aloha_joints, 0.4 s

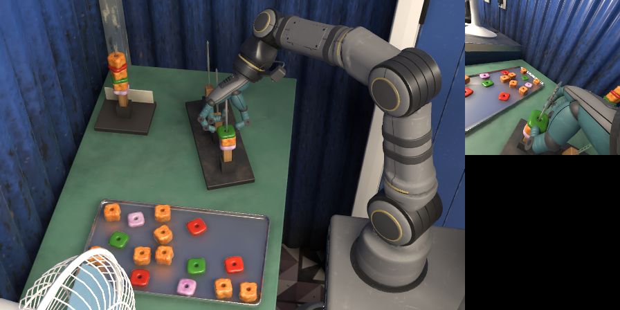R joints 39 6 -5 104 46 75 -67, 400 -136 903, -12 39 -91, 96 29 0, 24, tips 14 14 91, 13 64 92, 6 37 61. Torso joints 369. Base. Camera 260 753 1814, 10 -67 -74, -99 -14 0
[0.675, 0.109, -0.088, 1.819, 0.797, 1.304, -1.171, 0.30, 0.014, 0.014, 0.091, 0.013, 0.064, 0.092, 0.006, 0.037, 0.061, 0.369, 0.000, 0.000, 0.000]

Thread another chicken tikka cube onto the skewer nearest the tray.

[0.640, 0.026, -0.076, 1.622, 0.754, 1.422, -0.887, 0.30, 0.013, 0.014, 0.091, 0.013, 0.064, 0.092, 0.006, 0.037, 0.062, 0.369, 0.000, 0.000, 0.000]
